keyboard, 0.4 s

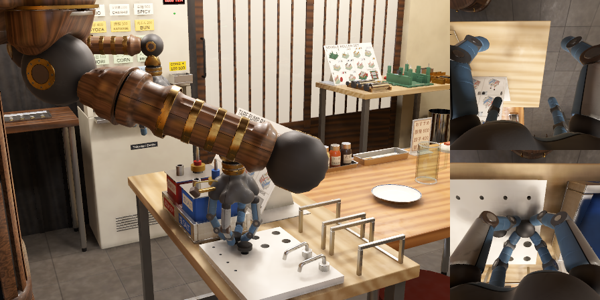R 14 614 1248, 0 100 0, 35 0 94, 33, tips 0 -25 178, 27 0 178, 0 27 179, -26 0 179. L -255 445 1819, 1 100 -1, -93 1 36, 176, tips 0 98 179, 97 0 179, 0 -98 179, -98 0 179. Base. Camera 639, -1 29 96, 100 2 0

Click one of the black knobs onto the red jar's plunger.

R> a1 r65 w3 x14
